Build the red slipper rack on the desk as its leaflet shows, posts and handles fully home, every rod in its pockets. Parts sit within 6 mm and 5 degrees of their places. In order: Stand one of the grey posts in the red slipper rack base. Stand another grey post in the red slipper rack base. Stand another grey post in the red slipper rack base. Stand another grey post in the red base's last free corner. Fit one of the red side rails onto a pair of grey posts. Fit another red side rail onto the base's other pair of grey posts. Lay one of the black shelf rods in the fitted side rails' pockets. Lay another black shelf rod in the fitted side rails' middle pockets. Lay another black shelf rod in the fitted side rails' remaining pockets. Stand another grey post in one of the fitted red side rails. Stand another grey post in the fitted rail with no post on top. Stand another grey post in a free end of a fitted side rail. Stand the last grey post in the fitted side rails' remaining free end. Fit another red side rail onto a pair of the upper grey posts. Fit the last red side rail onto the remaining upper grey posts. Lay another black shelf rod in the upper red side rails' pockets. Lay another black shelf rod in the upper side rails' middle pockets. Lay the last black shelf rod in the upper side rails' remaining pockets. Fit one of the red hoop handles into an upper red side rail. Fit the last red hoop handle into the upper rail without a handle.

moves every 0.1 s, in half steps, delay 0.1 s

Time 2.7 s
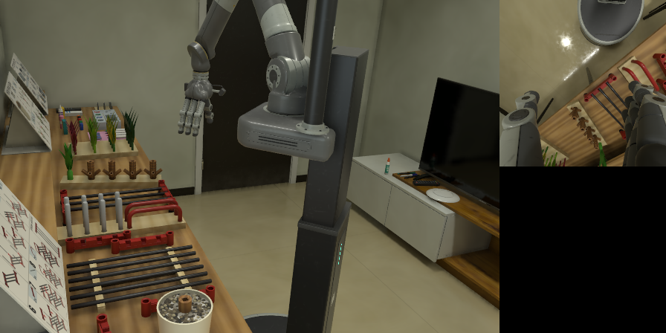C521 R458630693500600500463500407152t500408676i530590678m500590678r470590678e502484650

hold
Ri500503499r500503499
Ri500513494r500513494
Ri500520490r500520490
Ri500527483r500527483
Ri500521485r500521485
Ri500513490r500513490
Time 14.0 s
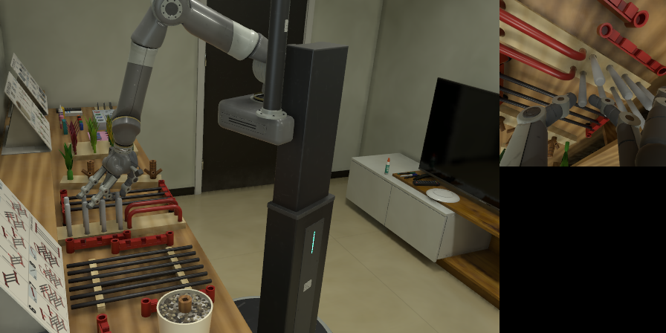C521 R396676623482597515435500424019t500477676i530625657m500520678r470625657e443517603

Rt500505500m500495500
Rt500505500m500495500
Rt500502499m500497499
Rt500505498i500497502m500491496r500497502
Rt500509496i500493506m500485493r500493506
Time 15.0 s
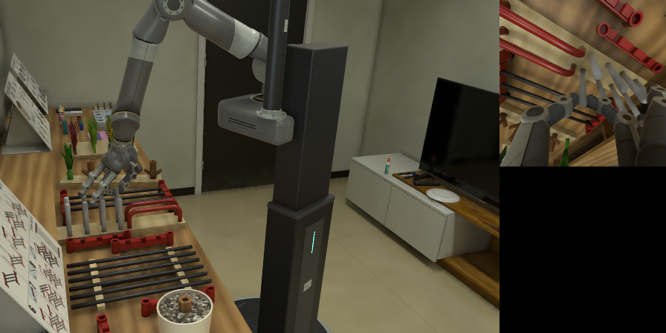C521 R395671623482597515435500424010t500482675i530613666m500516678r470613666e445514604

R442458542i500492505r500492505
R424478552
R419490556i500494503r500494503
R419492554
R419490554i500495502r500495502
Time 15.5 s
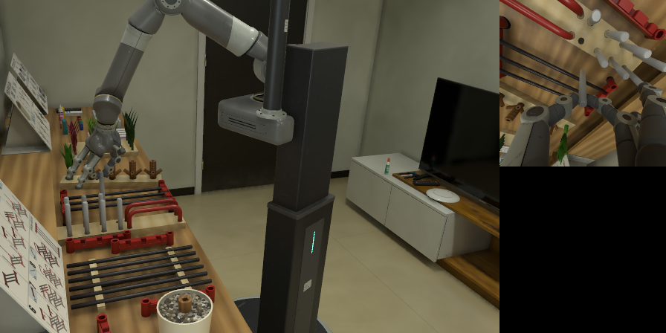C521 R377663635482597515435500424010t500482675i530602673m500516678r470602673e443511617

R419492554i500495502r500495502
R417492556i500495502r500495502e475538540
R419490556
R419490554
R419492554
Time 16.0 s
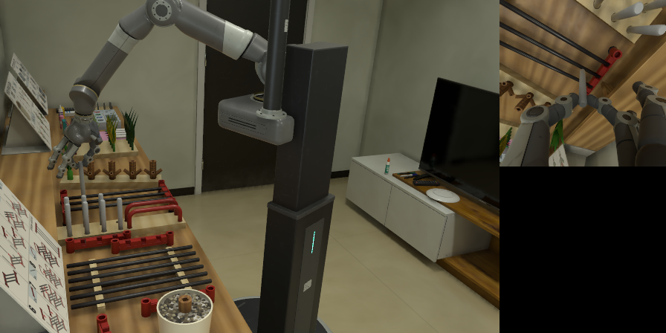C521 R354660650483597515435500424010t500482675i530596676m500516678r470596676e436521629

R421492553
R422492553
R438496541
R460504526
R479506513
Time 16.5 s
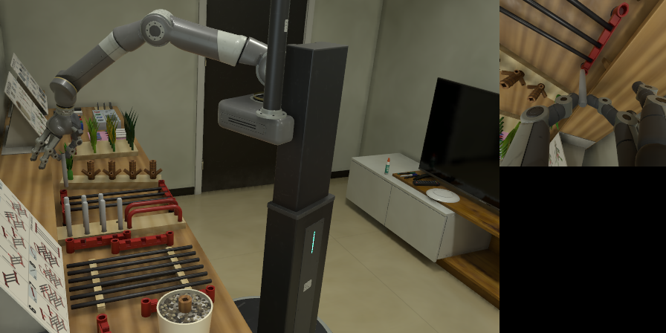C521 R335659663483597515435500424010t500482675i530595676m500516678r470595676e430538640

hold
R498500501
hold
hold
R499512498499500503500
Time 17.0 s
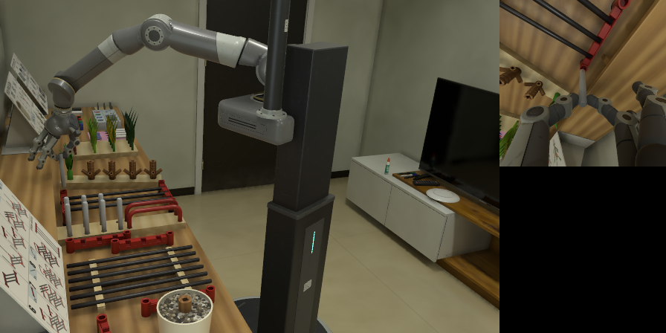C521 R333660664482597515435500424010t500482675i530595676m500516678r470595676e429541641

R499524496497500505500
R501528497
R502524499
R500526500
R500526500
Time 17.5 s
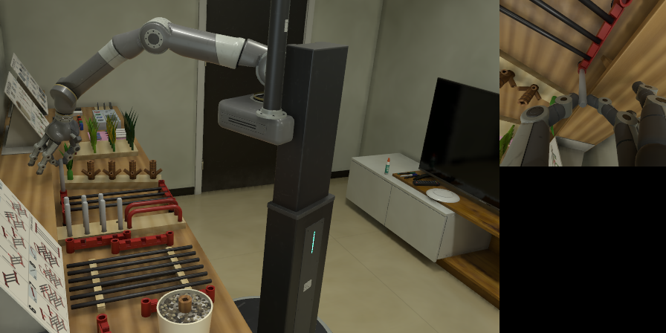C521 R333666663480597514435498424010t500482675i530595676m500516678r470595676e428544642

R500516500
hold
hold
hold
R500502500t500507498m500488496
R500504500t500502499m500496499
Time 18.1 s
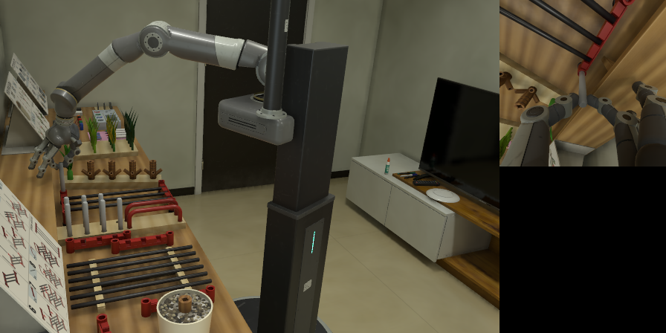C521 R333669663480597514435497424011t500482675i530595676m500516678r470595676e428547642

R500502500t500499500m500501500
Rt500498500m500502500
R500498500t500497500m500503500
R502490499t500496500m500504500
R502476499t500494500i500514493m500505500r500514493
R506470494499500498500i500520489r500520489
R523476467499496496500i500519488m500503500r500519488
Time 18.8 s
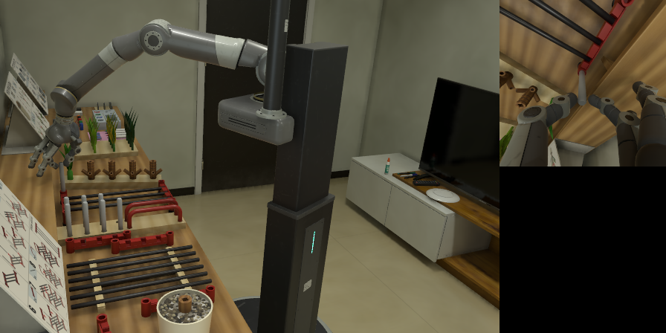C521 R333667663480597514435497424021t500477676i530599674m500521678r470599674e428545642

R542486440498494492500i500515489r500515489
R552492426497494490500i500510492r500510492
R555494423495492491500i500507494r500507494
R557496423494490489500
R557496423494490487500i500502498r500502498
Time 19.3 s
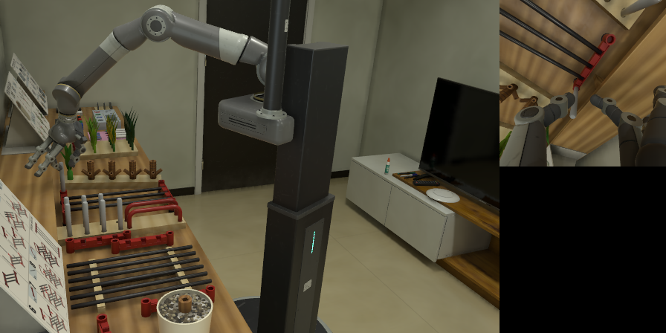C521 R344663648485598510439499421027t500474676i530622659m500524678r470622659e431532635

R557498423494490487500
R555498423494490489500
R555496423494492489500e513474468
R555496423492492490500e511478469
R554502426492492490500e511482475
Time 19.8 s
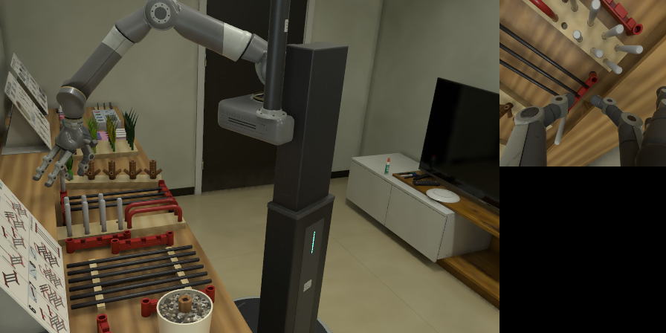C521 R360662627494600504447500415027t500474676i530624657m500524678r470624657e434524628

R548510434495492491500e506492479
R529522461
R512530484497498497500
R501522497
hold
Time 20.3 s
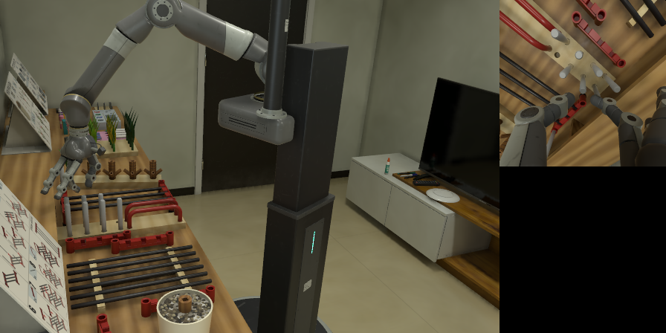C521 R370666612500600500451500413027t500474676i530624657m500524678r470624657e435523623

hold
R502498499
R500502500
R500518500
R502534499
